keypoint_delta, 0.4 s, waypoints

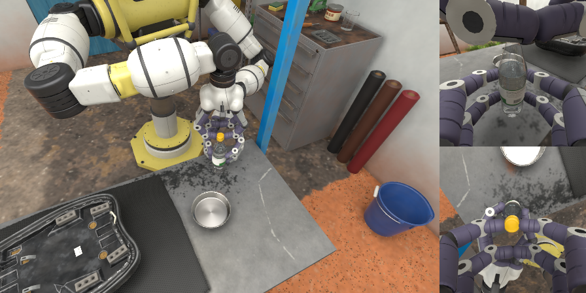R 25 669 660, 0 100 -1, -100 0 -4, 24, tips 29 -26 210, 29 23 210, -29 10 204, -29 -10 205. L 29 778 637, -21 31 -93, -97 0 22, 49, tips 29 37 234, 29 -38 234, -29 -39 234, -29 38 234. Camera 868, 3 75 66, 100 -4 0

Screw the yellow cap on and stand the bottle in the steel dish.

R521502493478500480523500523t500519490i500470485m500486492r500514491 L500499500515501497486502504t500489497i500514497m500517495r500482495
